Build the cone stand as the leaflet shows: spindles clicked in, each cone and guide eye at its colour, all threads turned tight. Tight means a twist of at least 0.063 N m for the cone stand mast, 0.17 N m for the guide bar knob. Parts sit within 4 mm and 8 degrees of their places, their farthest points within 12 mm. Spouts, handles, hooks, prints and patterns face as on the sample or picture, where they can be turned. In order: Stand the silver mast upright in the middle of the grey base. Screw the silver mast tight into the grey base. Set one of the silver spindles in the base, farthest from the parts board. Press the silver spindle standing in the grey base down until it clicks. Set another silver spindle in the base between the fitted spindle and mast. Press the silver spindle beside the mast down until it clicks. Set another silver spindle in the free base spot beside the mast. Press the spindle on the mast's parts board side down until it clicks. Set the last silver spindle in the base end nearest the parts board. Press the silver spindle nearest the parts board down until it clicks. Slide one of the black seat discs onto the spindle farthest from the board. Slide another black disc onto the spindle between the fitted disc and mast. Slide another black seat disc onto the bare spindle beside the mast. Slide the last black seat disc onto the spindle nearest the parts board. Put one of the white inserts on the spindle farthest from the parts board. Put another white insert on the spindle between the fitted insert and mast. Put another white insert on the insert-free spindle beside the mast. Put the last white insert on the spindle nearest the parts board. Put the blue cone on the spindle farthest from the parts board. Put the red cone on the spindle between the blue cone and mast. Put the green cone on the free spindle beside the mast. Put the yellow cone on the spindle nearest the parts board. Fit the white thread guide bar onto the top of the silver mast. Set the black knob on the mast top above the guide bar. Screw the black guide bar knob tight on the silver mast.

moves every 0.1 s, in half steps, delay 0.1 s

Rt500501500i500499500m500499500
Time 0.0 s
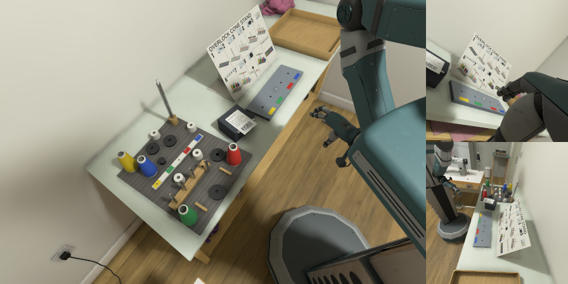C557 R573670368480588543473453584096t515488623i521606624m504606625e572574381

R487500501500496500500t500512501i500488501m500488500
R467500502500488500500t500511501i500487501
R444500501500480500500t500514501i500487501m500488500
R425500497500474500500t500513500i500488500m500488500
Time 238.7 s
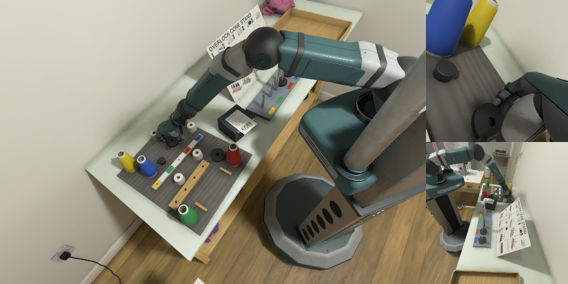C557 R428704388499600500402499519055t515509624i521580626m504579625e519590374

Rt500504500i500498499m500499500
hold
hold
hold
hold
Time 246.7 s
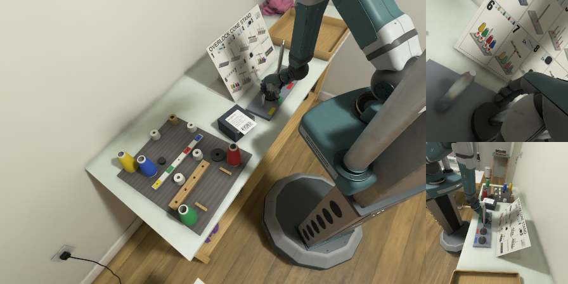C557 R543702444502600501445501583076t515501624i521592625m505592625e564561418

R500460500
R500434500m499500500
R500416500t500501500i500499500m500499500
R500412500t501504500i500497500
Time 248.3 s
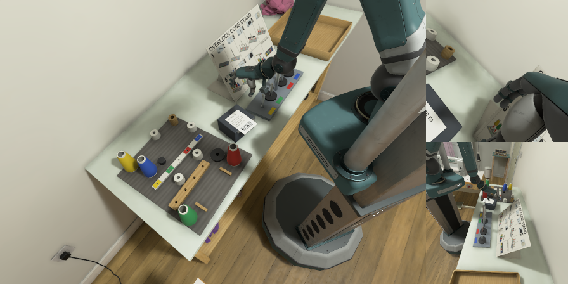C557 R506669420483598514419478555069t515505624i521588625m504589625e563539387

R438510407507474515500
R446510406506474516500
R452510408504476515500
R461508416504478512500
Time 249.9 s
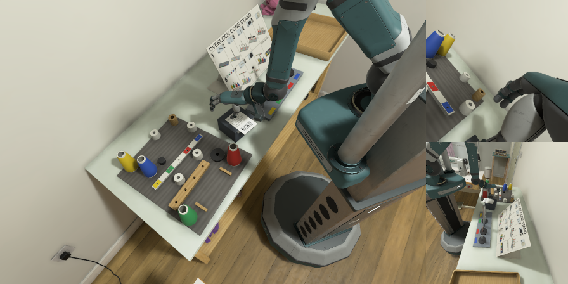C557 R488672396463592512413461530069t515505624i521588625m504589625e545547380

R501500498
hold
hold
hold
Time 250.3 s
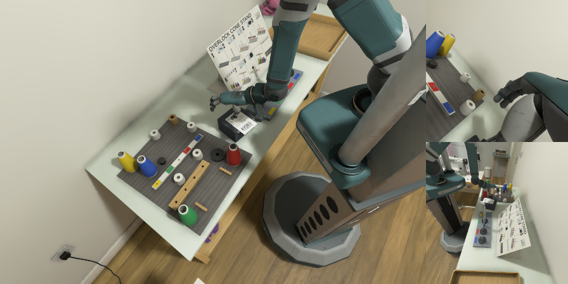C557 R488672395463592512413461530069t515505624i521588625m504589625e545547380

hold
hold
R490502483500496500500
R477504465500490500500
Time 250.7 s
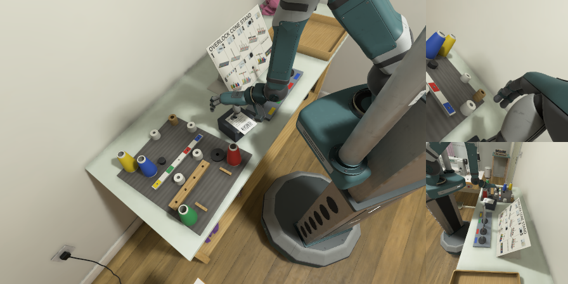C557 R488672395463592512413461529069t515505624i521588625m504589625e545547380

R465508448500486500500
R456510434500482500500
R449516425500480500500
R451524423500480500500
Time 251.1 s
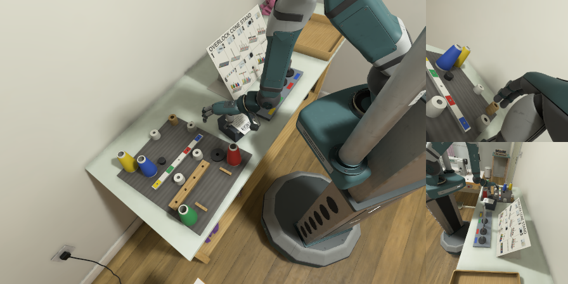C557 R480674383462592508410461519069t515505624i521588625m504589625e541549375

R458538433500484500500
R468550447499488502500
R479560464499492502500
R489564481500496500500
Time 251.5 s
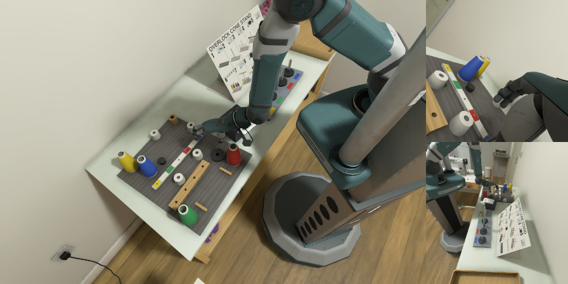C557 R471683370461592504408461509069t515505624i521588625m504589625e533557369

R497556491500498500500
R499542497
R501522498
hold
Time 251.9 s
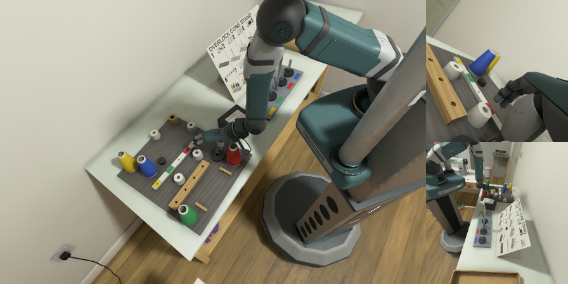C557 R470693368461592503408461507069t515505624i521588625m504589625e526568368

R500500500
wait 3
R500498500
R497498501
hold
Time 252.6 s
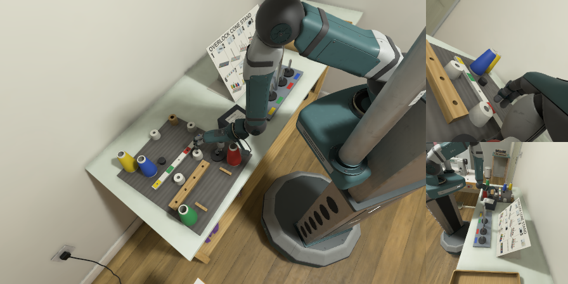C557 R470694368461592503408461507069t515505624i521588625m504589625e525569368

hold
hold
R502480504
R503458507500502500500
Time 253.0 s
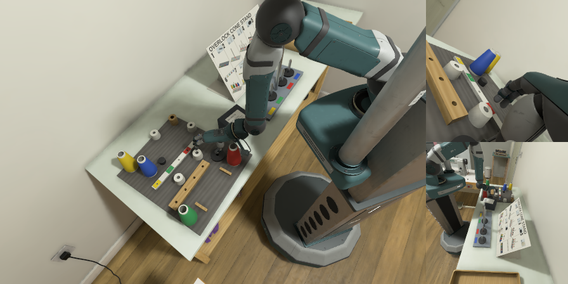C557 R470694368461592503408461507069t515505624i521588625m504589625e525569368

R507438519500504500500
R510426531499508497500
R516420547499510497500
R521420562499514497500
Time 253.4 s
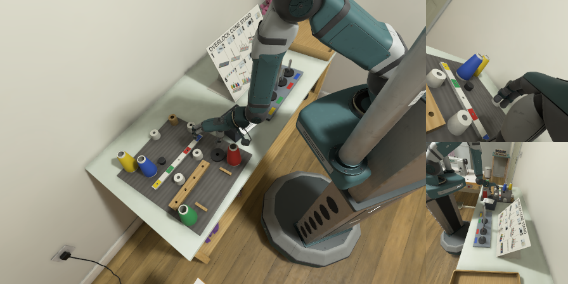C557 R472680373462592504408462511069t515505624i521588625m504589625e533557369

R524426572499516497500
R526432576501518496500
R530438581499520494500
R535442584499520494500
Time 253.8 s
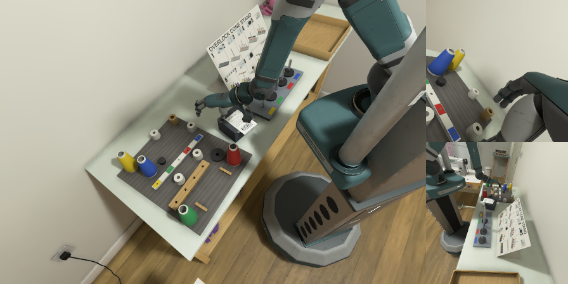C557 R477664389465593509409464523069t515505624i521588625m504589625e548543374

R537444585501520496500
R540448587499522494500
R544452588498522496500
R547454587498522496500
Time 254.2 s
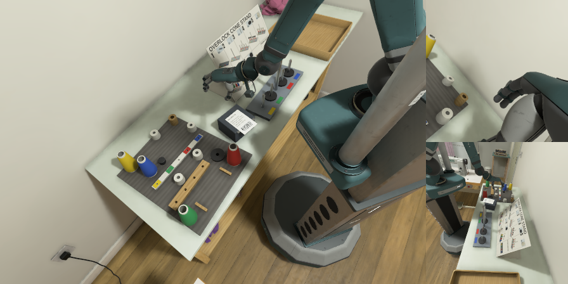C557 R485652407470595512413468538069t515505624i521588625m504589625e563534377

R552458588499524494500
R554460587499524494500
R558462585499524494500
R564464584497524493500
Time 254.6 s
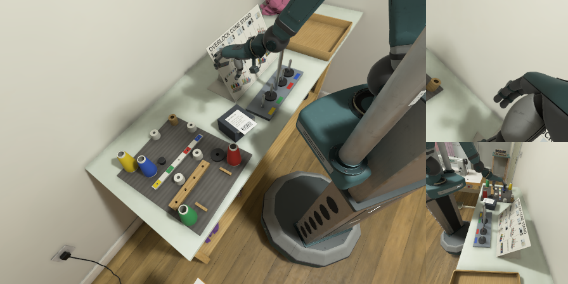C557 R496643425476596515420471553069t515505624i521588625m504589625e575529377

R569466580497524493500
R573466578498524496500
R576468573496526495500
R581470569496526495500
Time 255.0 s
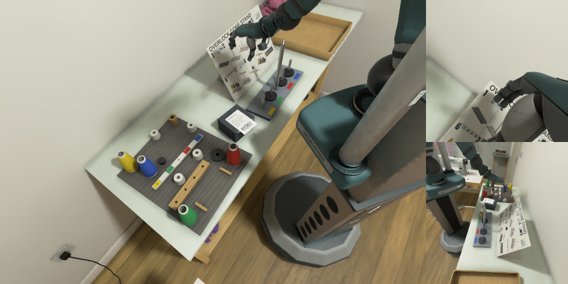C557 R511636441482597516430476567069t515505624i521588625m504589625e585527375

R587470564496524495500
R591472559496524495500
R594474554496526495500
R597478549496526495500
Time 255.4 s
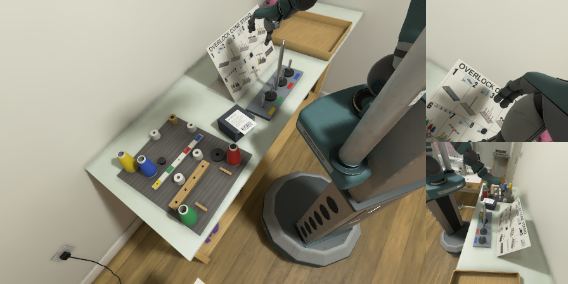C557 R529630453488598515443481580069t515505624i521588625m504589625e593525371

R602480542496526495500
R604484539493526496500
R606488533493528496500
R608492530495528497500
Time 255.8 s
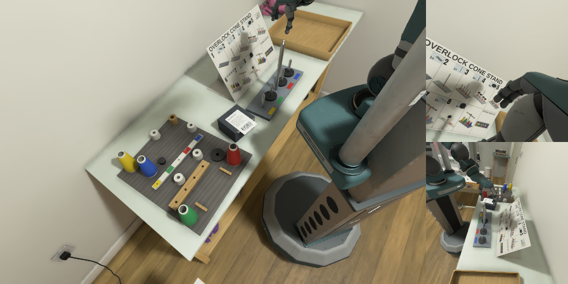C557 R550625461494599513460486590069t515505624i521588625m504589625e598524366

R611496522495528497500
R614502514495528497500
R613508508495528497500
R612512506495528497500
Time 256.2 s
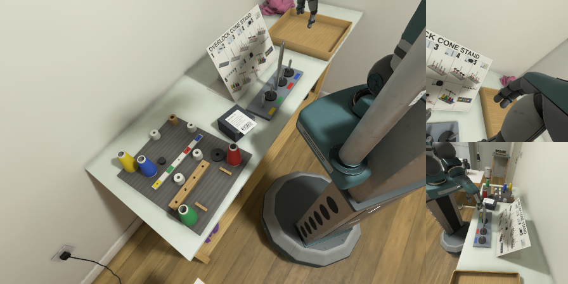C557 R573625464497599510479490597069t515505624i521588625m504589625e600524363

R613518501494528498500
R610524497494528498500
R609532492494528498500
R608538491496528499500
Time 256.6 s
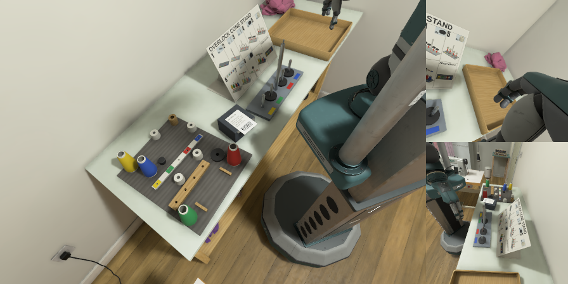C557 R595629464499600505500495600069t515505624i521588625m504589625e600524362

R603544487496528499500
R598554484496526499500
R593564483496524499500
R583574484497522498500
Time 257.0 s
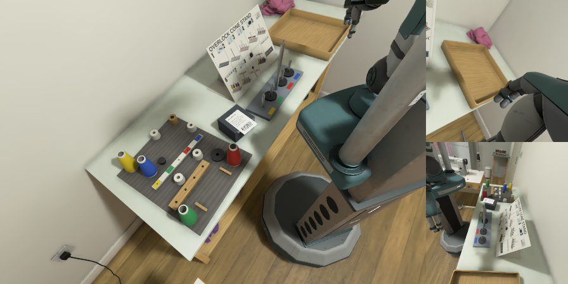C557 R616639461500600502520498598069t515505624i521588625m504589625e601525368

R568582485498518499500
R552586487498514499500
R534580492498508499500
R518570495
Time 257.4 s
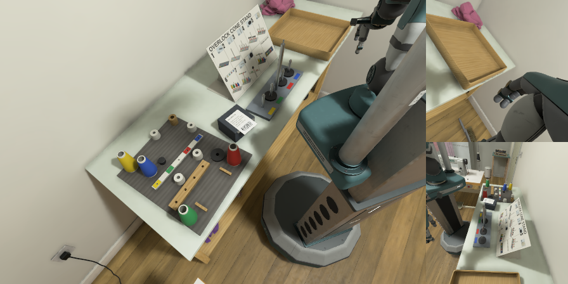C557 R627654458499600500532500595069t515505624i521588625m504589625e607528384

R509542497
hold
hold
hold
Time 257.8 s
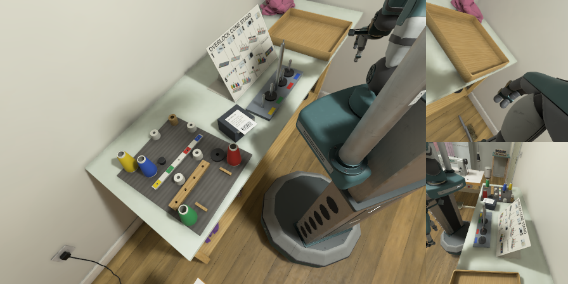C557 R630664457500600500533500594069t515505624i521588625m504589625e611531394

hold
B496500506
B488500516
B479499530
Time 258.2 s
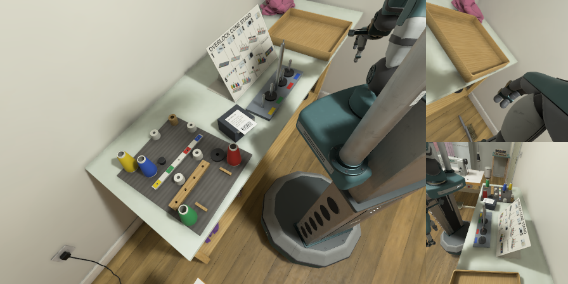C557 R629664457500600500532500595069t515505624i521588625m504589625e611531393

R500498497 B471499542
B464498551
R498500499 B458498560
B453497567
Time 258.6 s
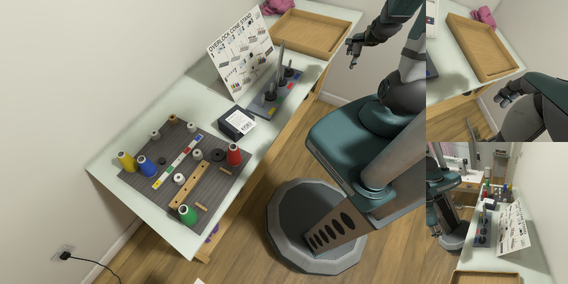C557 R619664447500600500519500598069t515505624i521588625m504589625e610531383

B448496573
B445496576
B444496577
B444495577
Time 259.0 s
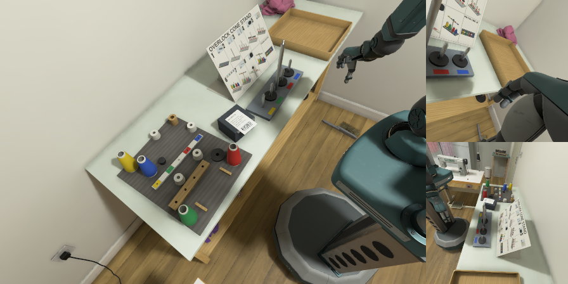C557 R607664426500600500497500600069t515505624i521588625m504589625e612531363

B445495576
B447496571
B451496565
B456497559
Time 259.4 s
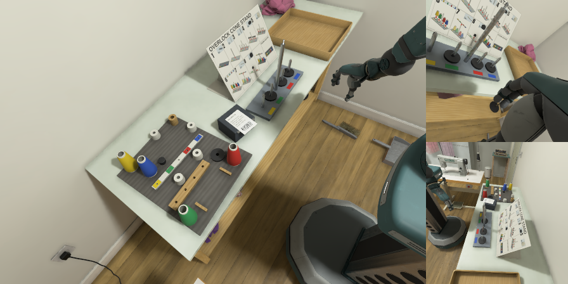C557 R599664403500600500475500597069t515505624i521588625m504589625e618531343

B463497549
B470498540
B477498530
R499500502 B485499518
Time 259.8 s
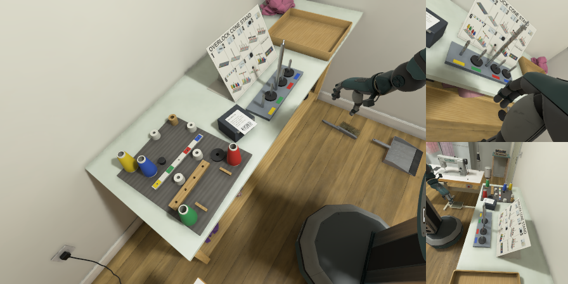C557 R597664389500600500462500592069t515505624i521588625m504589625e625531329

R500500502 B494499508
B503499507
B511499516
B519500529
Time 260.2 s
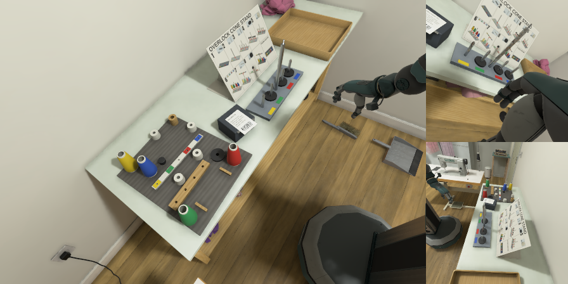C557 R596664385500600500459500591069t515505624i521588625m504589625e627531327

B526500541
B533501550
R498502500 B540502559
B545502567
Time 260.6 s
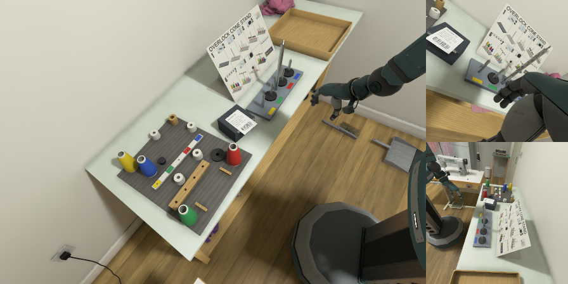C557 R574664383500600500448500586069t515505624i521588625m504589625e614531328

B550503572
B554504578
R498498498 B557505582
B559505582
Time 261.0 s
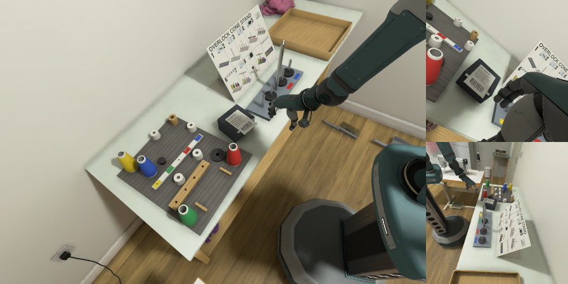C557 R535664373500600500432500573069t515505624i521588625m504589625e587531328

B560505582
R500500500 B559505581
B557505579
B555505574
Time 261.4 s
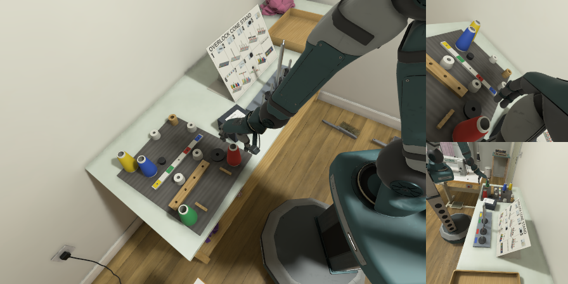C557 R494664351500600500416500554069t515505624i521588625m504589625e555531320

B551505567
B546504560
B540503551
B534503542
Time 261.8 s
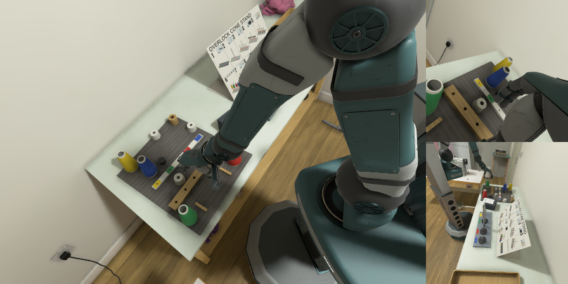C557 R465664325500600500407500536069t515505624i521588625m504589625e530531307

R502500501 B527502534
R502500501 B519502523
B511502513
R503498502
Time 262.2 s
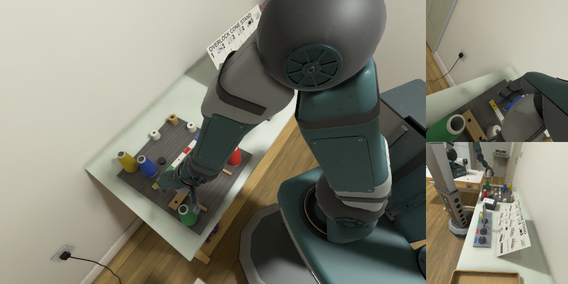C557 R453664311500600500404500527069t515505624i521588625m504589625e518531298

hold
hold
hold
hold
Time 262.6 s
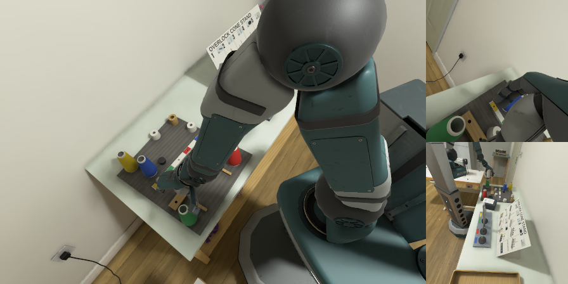C557 R453664312500600500404500527069t515505624i521588625m504589625e517531297

hold
hold
hold
R508506516500506500500 B500500500
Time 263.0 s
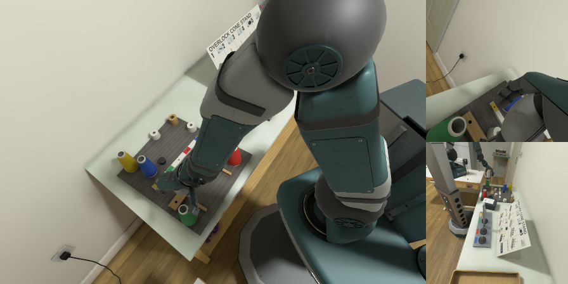C557 R453664311500600500404500527069t515505624i521588625m504589625e517531297

R517514536500512500500
R527522559500518500500
R535526575500524500500
R541530587500528500500
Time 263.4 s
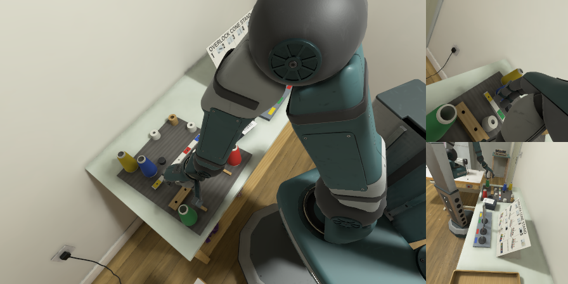C557 R457667320500600500407500537069t515505624i521588625m504589625e516532300

R543532594500528500500
R545534598501530498500
R548536598501530498500
R548538598503528500500
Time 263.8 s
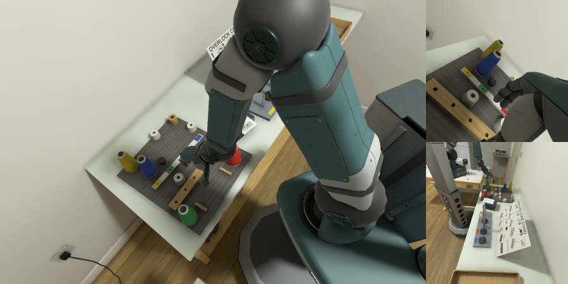C557 R466674339500600499417501556069t515505624i521588625m504589625e513536311

R546542597503528500500
R544552590500526500500
R541560585500524500500
R534564567503518500500
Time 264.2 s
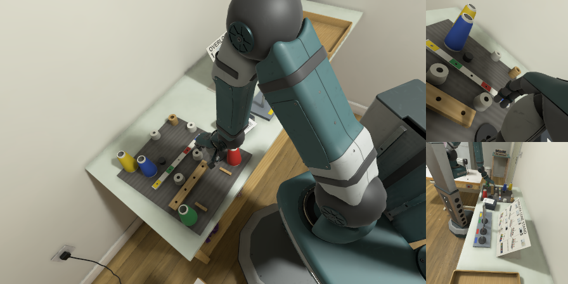C557 R474685358500600499430501571069t515505624i521588625m504589625e510544326

R526564548503512500500
R516556528
R509542515
R504524505500502500500
